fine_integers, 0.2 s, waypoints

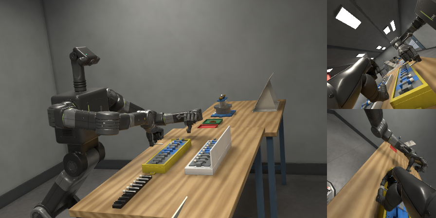R 341 104 50, -1 12 -99, -2 99 12, 1, tips 18 34 106, 18 56 108, 7 45 63, -10 43 56, -22 42 51. L 477 252 102, 8 -82 -57, -5 57 -82, 22, tips 17 -22 107, 17 -73 108, 7 -44 74, -10 -40 66, -21 -39 59. Base. Camera 1112 -1604 580, -37 91 -18, 93 36 -11
34071,10409,5011,322,-31235,-1909,147,1834,3438,10610,1849,5627,10813,656,4542,6315,-975,4329,5609,-2156,4179,5099,47674,25212,10209,-1286,27407,-14287,2170,1684,-2153,10656,1700,-7258,10795,650,-4388,7393,-974,-3998,6597,-2148,-3923,5936,0,0,0

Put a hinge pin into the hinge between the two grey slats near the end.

34553,13276,3472,159,-31330,-1819,0,1892,3914,10421,1918,5199,10601,655,4494,6355,-988,4315,5630,-2117,4167,5155,47655,25261,10201,-1290,27398,-14299,2162,1666,-2163,10670,1699,-7270,10799,651,-4321,7331,-976,-4006,6549,-2088,-3950,5859,-8,9,1
